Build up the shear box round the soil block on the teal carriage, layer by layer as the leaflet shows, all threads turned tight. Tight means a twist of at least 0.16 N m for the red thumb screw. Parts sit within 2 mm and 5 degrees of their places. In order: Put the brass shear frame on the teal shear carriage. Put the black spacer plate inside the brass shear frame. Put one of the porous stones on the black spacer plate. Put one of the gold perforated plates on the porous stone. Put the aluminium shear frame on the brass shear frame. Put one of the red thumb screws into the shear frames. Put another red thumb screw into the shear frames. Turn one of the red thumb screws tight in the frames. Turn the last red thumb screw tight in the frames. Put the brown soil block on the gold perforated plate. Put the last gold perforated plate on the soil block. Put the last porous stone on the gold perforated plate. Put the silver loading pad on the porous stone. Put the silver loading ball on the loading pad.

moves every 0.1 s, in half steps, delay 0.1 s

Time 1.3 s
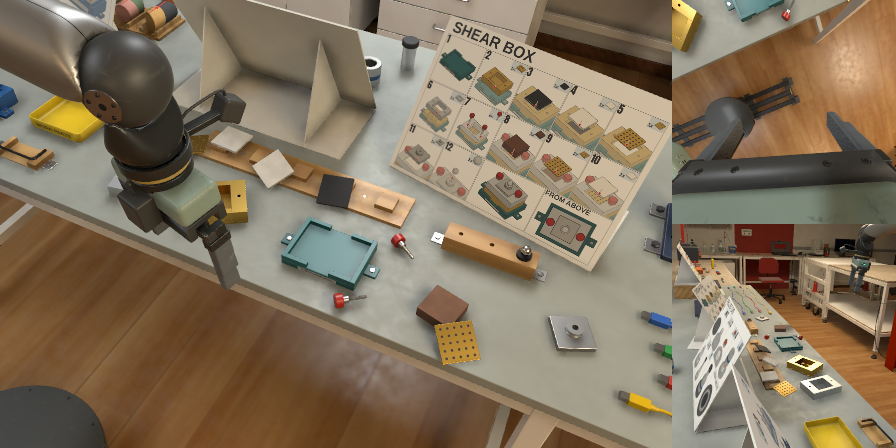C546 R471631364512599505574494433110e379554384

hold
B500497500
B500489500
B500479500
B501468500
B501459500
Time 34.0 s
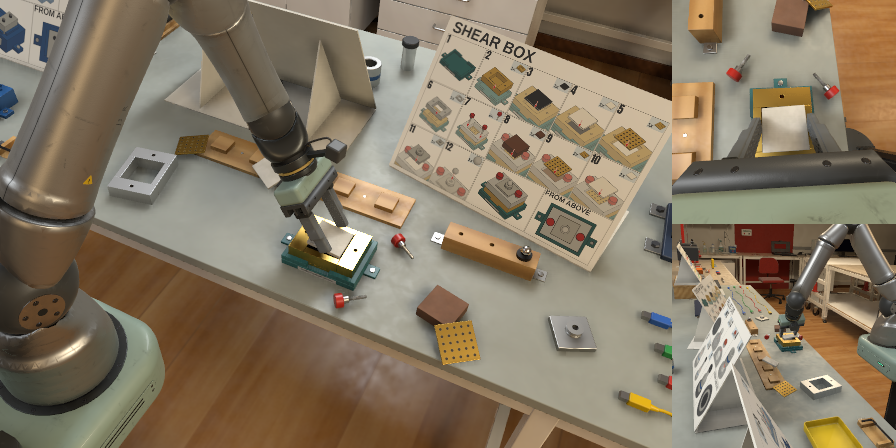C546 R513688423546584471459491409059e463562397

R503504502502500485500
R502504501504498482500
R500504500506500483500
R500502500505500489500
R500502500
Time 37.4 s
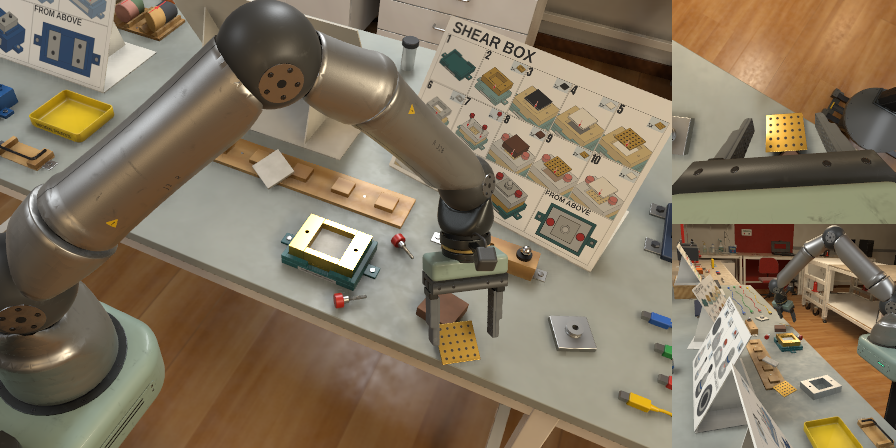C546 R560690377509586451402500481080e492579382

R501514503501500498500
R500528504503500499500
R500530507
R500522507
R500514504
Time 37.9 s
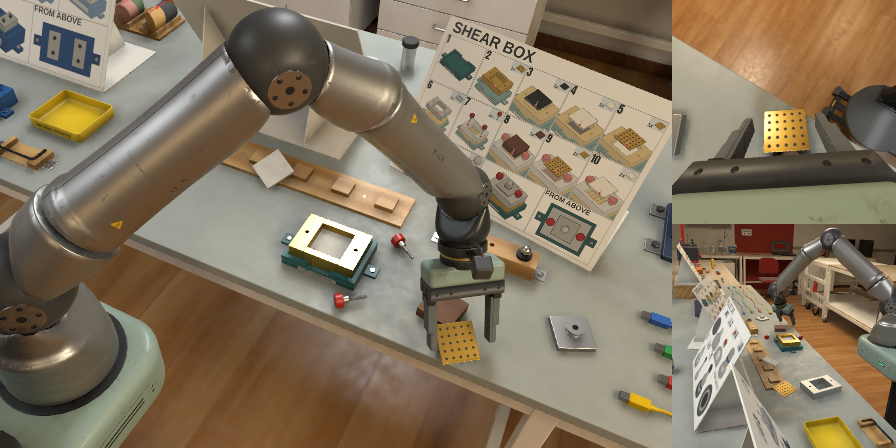C546 R560695378509587451402500481080e494581383

hold
hold
hold
R500500500500500500460
R500500500500500500460
R500500500500500500460
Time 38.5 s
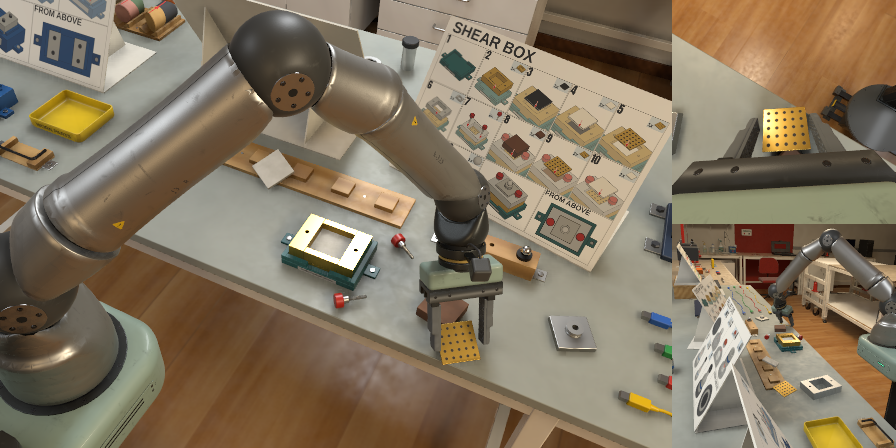C546 R560696378509587451402500481059e495582383

R500500500500500500490
R500500500500500500490
R500500500500500500490
R495488504500498500500
R489468510497494501500
R471454527494484501500e467464503
R448454552491472499500e450452516
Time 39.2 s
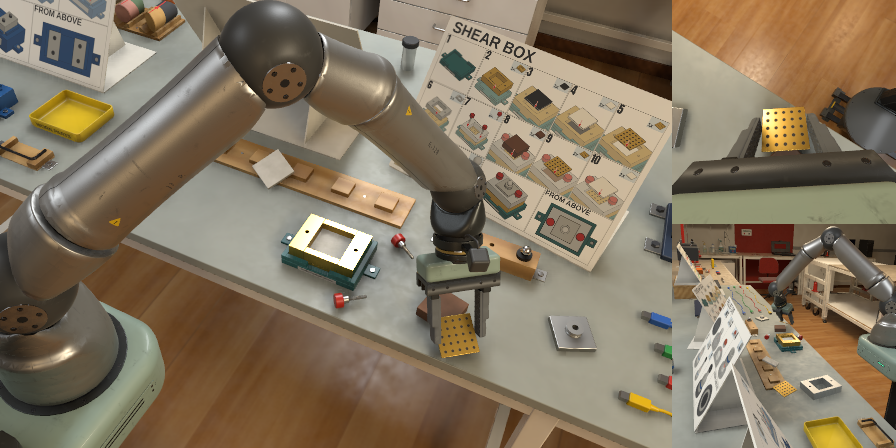C546 R557690381512586451403499475059e490577383

R429462569488462500500
R422470576487456499500
R422478576487456499500
R419484577488456500500
R417488576489454498500
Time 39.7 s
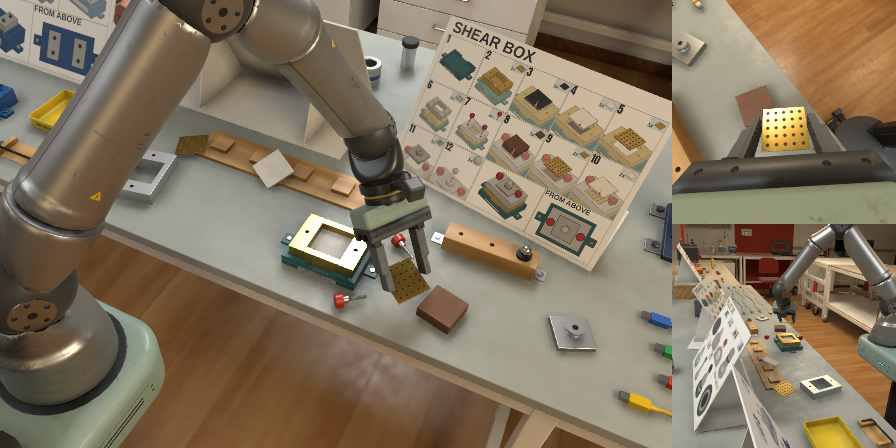C546 R538683400532580450419496442059e476567391

R414490576489452498500
R414498573489454498500
R420506568491456499500
R432512556494464499500
R453518537497474498500
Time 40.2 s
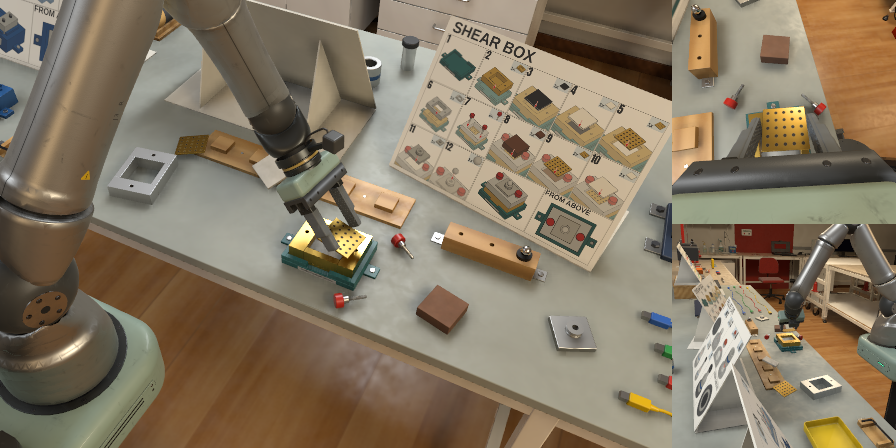C546 R515682420554575462451491413059e461562399

R476516520497486501500e500506512
R491508506
hold
hold
R508506498
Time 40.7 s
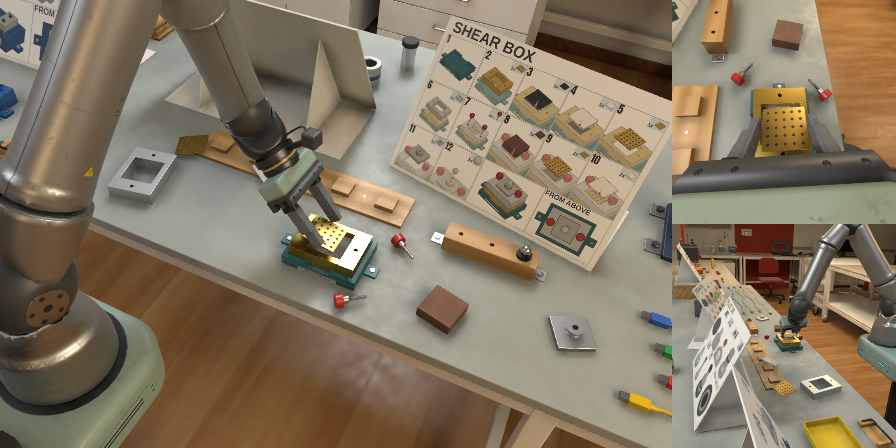C546 R510685423557575465459489409059e459563402

R515512495
R510512495
R504508498
R504504500
R508500503501500498500
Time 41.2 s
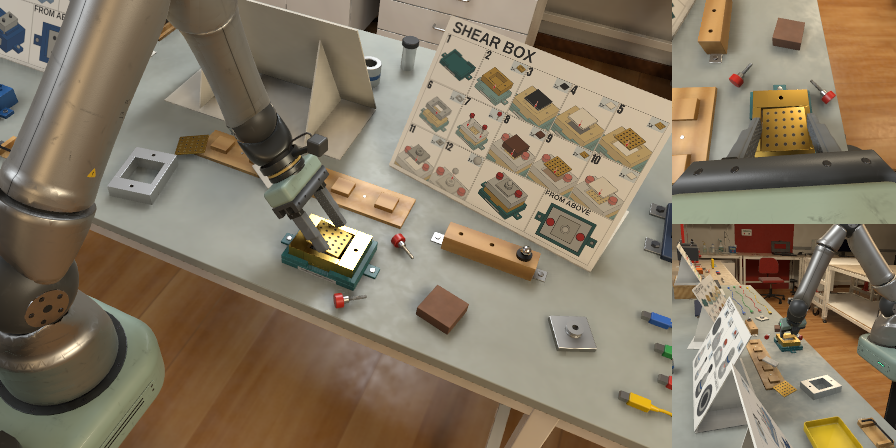C546 R512687423557575466459489409059e461564403

R506500501502500489500
R502502501502498482500
R502502501506500483500
R500504500510502488500
hold
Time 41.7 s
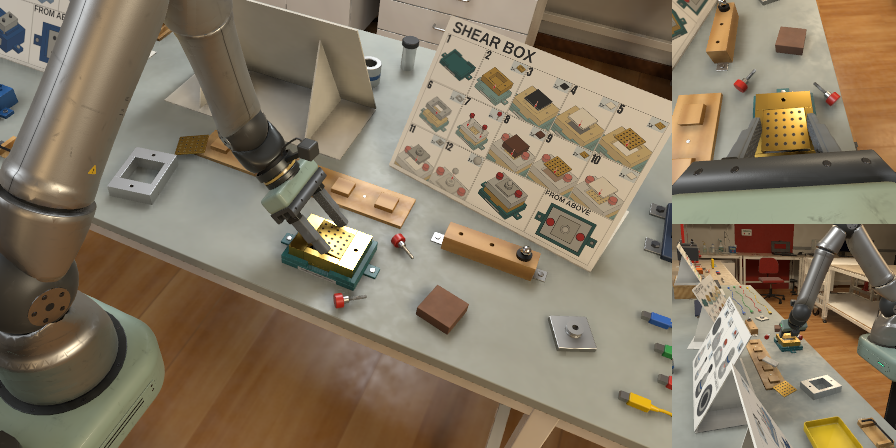C546 R513688423565569468458497409059e460565406

R500502500
hold
hold
R500500500500500500540
R500500500500500500540
R500500500500500500530
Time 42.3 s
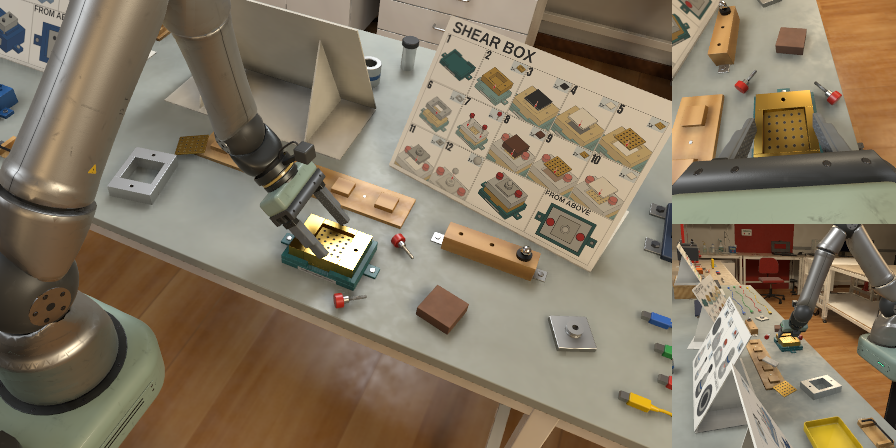C546 R513688423566569469458500409089e459566407

hold
hold
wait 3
R497490505501496498500
R491472514505488496500
R481464530509476494500
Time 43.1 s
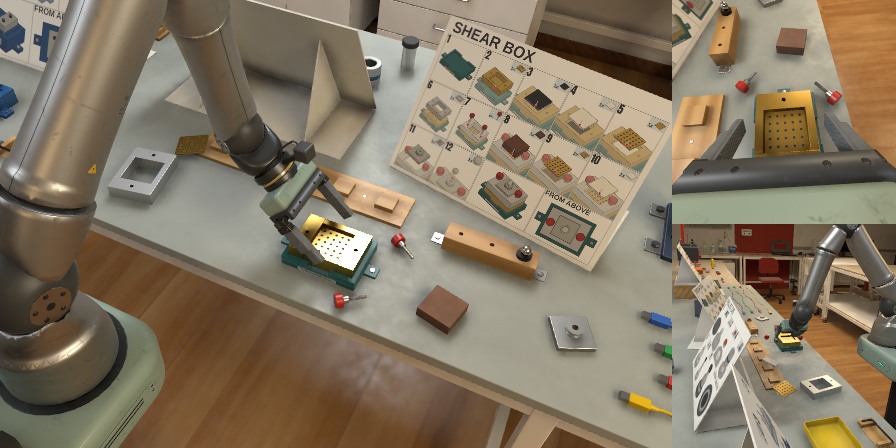C546 R512687423567568470459500409103e459565406

R468466551513462491500
R454472566516452493500
R440478569516446501500
R429484569514444509500
R420490568512444515500
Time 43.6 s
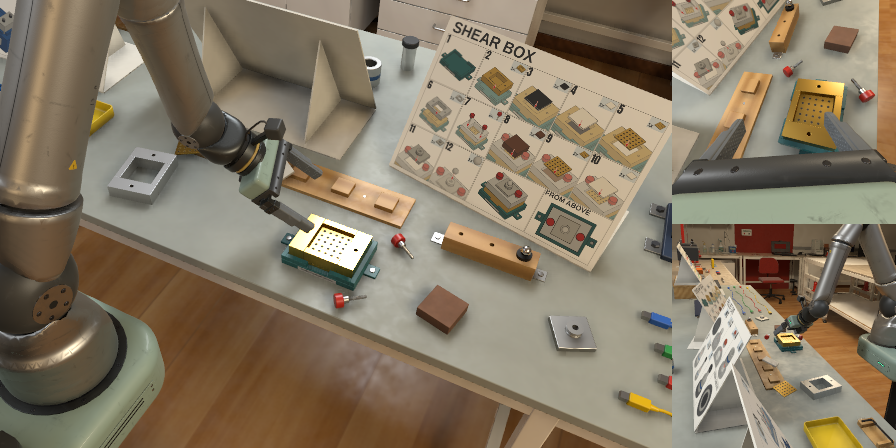C546 R500679439573568511502515401103e446555397

R410494564509446520500
R400498558502446523500
R392502552498444522500
R388504548494444520500
R384508543490444515500
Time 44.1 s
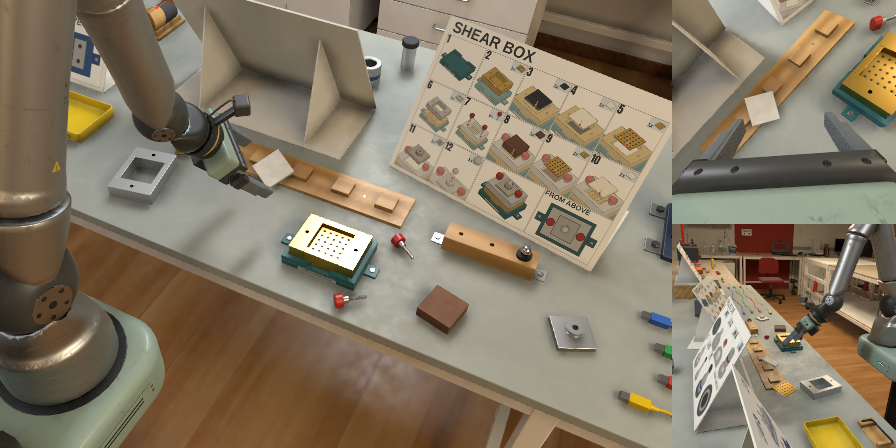C546 R475678454547577543544522413103e441551390

R381510536487444509500
R381514532486444500500
R384516527486444491500
R389520522490444486500
R397524518493448481500
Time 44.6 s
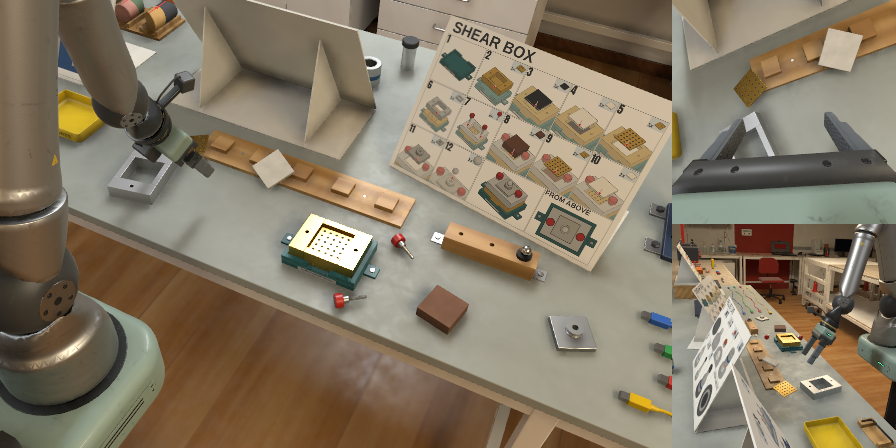C546 R442681463518585550582515445103e435551392

R418526514496458481500
R444524510497472486500
R471518505497484493500
R489510503
R498502499
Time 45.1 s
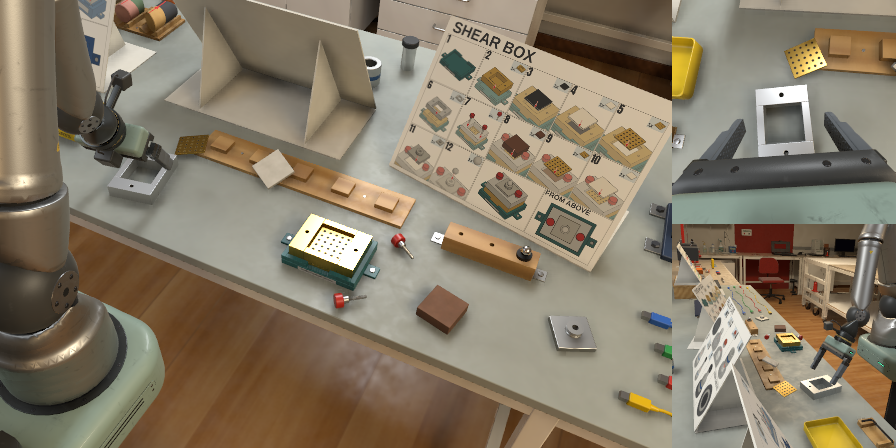C546 R423687467513585551597500476103e430555402

hold
hold
R503520507
R505538510
R506540509
